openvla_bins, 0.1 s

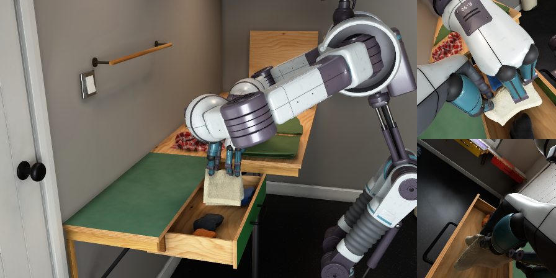R 100 115 1660, -1 97 24, -28 23 -93, 2, tips 21 45 153, 29 66 155, 6 67 154. L 16 111 1684, -2 97 23, -28 21 -94, 1, tips 22 -42 154, 31 -64 155, 5 -63 154. Base. Camera 1491, -2 -95 -31

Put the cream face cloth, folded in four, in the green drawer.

129 133 127 120 126 131 0 128 128 128 128 128 128 128 128 128 128 133 127 121 127 131 0 128 128 128 128 128 128 128 128 128 128 128 128
